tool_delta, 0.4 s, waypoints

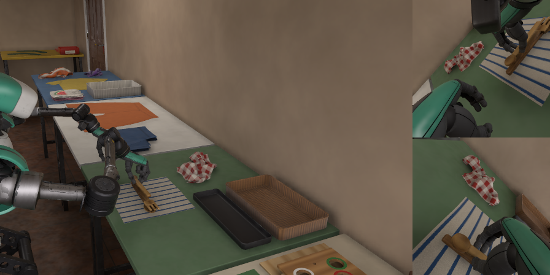R -249 713 1486, 3 100 -5, 87 0 49, 12, tips 15 32 124, 24 59 125, 6 59 125, -11 43 56, -22 42 51. L -391 681 1625, -1 100 0, -99 -1 -12, 28, tips 15 -25 124, 23 -69 125, 6 -68 126, -10 -40 66, -22 -39 60. Base. Camera 768, 1 33 94, 100 -3 0

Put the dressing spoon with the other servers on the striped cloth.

R504502514500500503488t502514496i499494498m500493497r500500500l500500500 L500500500500500500501t500500500m500500500r500500500l501500499 B500500500
